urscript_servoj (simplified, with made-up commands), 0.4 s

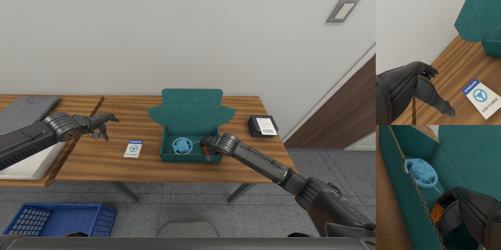R joints 29 37 -57 107 27 -59 29, 476 -89 25, 0 0 -100, 87 50 0, 45, tips 12 8 105, 18 65 105, 3 66 105, -10 67 102, -23 62 91. L joints 44 81 -61 116 50 -39 39, 501 341 163, 14 -3 -99, -98 17 -14, 81, tips 13 9 104, 17 -88 104, 3 -88 105, -11 -88 102, -24 -87 86. Torso joints 773. Base. Head 0 50. Camera 130 1 639, 64 0 -77, 0 -100 0
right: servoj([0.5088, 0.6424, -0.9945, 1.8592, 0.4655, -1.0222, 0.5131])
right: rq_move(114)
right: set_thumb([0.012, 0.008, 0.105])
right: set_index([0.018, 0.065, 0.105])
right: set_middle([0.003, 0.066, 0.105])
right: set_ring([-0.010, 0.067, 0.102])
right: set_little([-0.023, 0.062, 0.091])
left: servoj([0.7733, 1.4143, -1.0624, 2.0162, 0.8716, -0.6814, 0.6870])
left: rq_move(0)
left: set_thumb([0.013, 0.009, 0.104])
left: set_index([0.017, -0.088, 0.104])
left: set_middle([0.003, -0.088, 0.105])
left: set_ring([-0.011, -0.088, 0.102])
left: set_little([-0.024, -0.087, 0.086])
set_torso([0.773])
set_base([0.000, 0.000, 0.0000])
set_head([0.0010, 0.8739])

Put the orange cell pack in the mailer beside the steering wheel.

right: servoj([0.5028, 0.6401, -0.9963, 1.8508, 0.4579, -1.0123, 0.5128])
right: rq_move(159)
right: set_thumb([0.012, 0.032, 0.101])
right: set_index([0.017, 0.052, 0.103])
right: set_middle([0.003, 0.058, 0.104])
right: set_ring([-0.010, 0.062, 0.101])
left: set_middle([0.003, -0.085, 0.105])
left: set_little([-0.023, -0.087, 0.086])
